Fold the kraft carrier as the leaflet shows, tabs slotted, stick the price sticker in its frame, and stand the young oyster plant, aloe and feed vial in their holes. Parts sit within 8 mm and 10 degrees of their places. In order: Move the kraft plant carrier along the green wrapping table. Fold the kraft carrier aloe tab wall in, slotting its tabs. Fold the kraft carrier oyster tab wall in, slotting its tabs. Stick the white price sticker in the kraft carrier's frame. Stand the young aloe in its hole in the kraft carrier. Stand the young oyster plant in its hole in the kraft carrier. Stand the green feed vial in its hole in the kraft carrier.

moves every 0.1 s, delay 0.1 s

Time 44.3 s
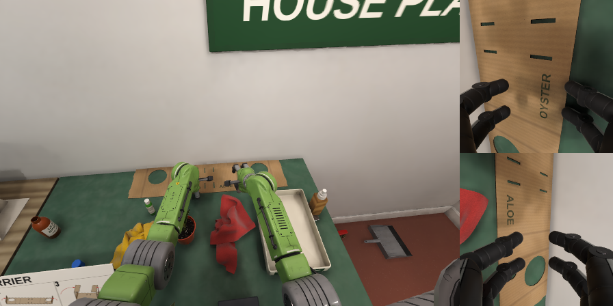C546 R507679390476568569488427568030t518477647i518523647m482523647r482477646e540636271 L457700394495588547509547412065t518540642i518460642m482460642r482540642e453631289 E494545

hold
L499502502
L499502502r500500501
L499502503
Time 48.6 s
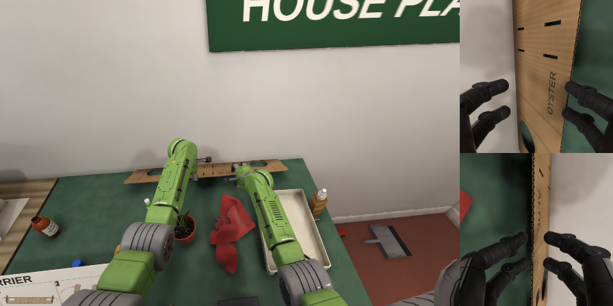C546 R506685399476567570489427567021t518482646i518518646m482517646r482482646e538635280 L456680402495589546509546412065t518541642i518460642m482460642r482541641e453623297 E494545

R497507507t500499500 Lt500499500r500485500
R498504503
hold
hold
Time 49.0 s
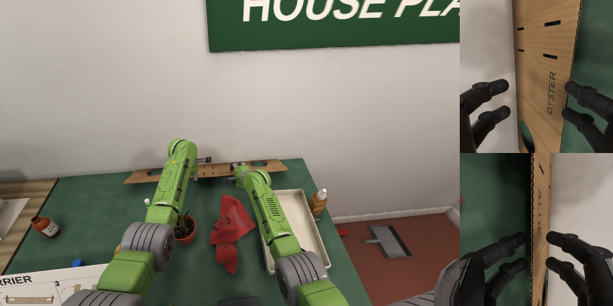C546 R505688402476567570489427567024t518480647i518520646m482519647r482480647e538635284 L456680402495589546509546412065t518540642i518460642m482460642r482541642e453623296 E494545

hold
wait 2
R499501502
hold
hold
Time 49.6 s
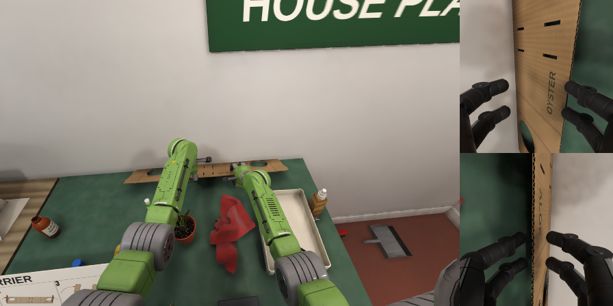C546 R505688402476567570489427567024t518480647i518520646m482519647r482480647e537635284 L456680402495589546509546412065t518540642i518460642m482460642r482540642e453623297 E494545

hold
R500500500t500503500i500497500m500496500r500504500 Lr500486499
Rt500505500i500496500m500495500r500506500
Ri500496500m500494500
Rt500505500i500495500m500494500r500506500
Rt500505500i500496500m500494500r500506500
